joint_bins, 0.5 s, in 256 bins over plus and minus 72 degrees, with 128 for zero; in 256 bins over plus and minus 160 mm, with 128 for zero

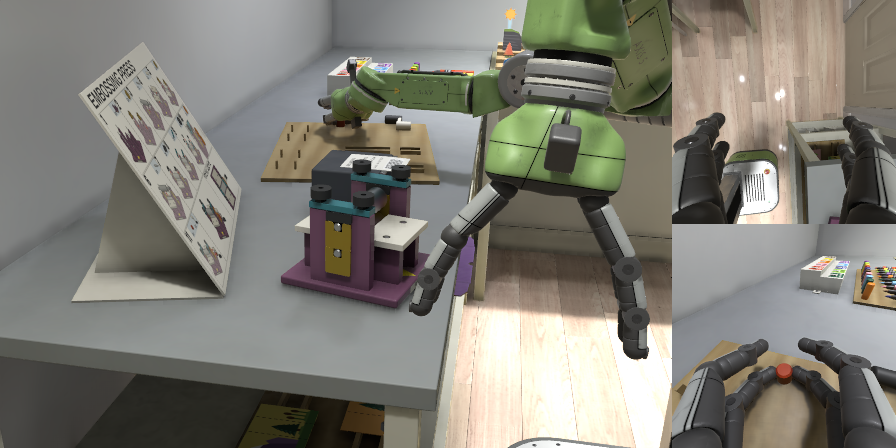R joints 14 6 33 49 102 59 -33, 629 -516 839, 43 -82 -39, -89 -46 0, 32, tips 18 -24 146, 18 24 146, -18 15 147, -18 -16 148. L joints 69 -19 92 47 129 135 -123, 246 628 970, 8 23 -97, 99 -7 7, 126, tips 18 74 147, 18 -74 147, -18 -74 147, -18 74 147. Torso joints 675. Base. Camera 276 1134 1229, 20 -91 -36, -98 -22 0

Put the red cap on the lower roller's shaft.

124 111 150 144 141 145 103 66 128 128 128 128 128 128 128 128 128 128 128 128 128 128 128 128 128 128 128 255 128 128 128 128 128 128 128 128 128 128 128 128 128 128 128 128
